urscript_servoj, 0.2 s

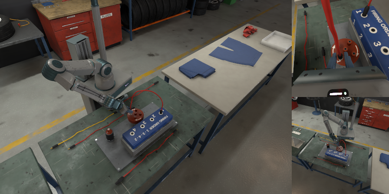R joints 96 59 65 141 -36 22 -72, 364 -73 152, 29 58 -76, 90 -43 1, 24. Torso joints 569. Base. Camera 873 -702 1117, -36 60 -71, 84 55 4
servoj([1.6777, 1.0321, 1.1326, 2.4615, -0.6213, 0.3831, -1.2518])
rq_move(199)
set_torso([0.569])
set_base([0.000, 0.000, 0.0000])

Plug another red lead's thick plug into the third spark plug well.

servoj([1.7681, 1.0284, 1.2091, 2.4543, -0.5874, 0.4706, -1.2820])
set_base([0.000, 0.000, -0.0004])
